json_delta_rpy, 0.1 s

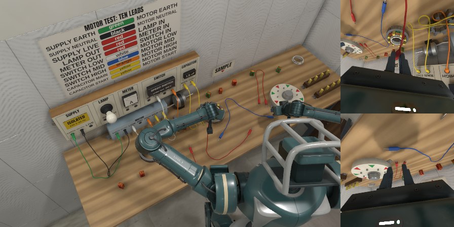R 534 -185 97, 57 6 -82, -11 99 0, 26. L 466 181 198, 54 -21 -82, 37 93 1, 12. Base. Camera -273 408 1288, 56 -2 -83, -4 -100 -1

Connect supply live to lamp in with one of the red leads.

{"right": {"position": {"x": -14.3, "y": 16.9, "z": 1.6}, "rotation": {"roll": 0.0, "pitch": 0.1, "yaw": -3.9}}, "left": {"grip": 0.00}}
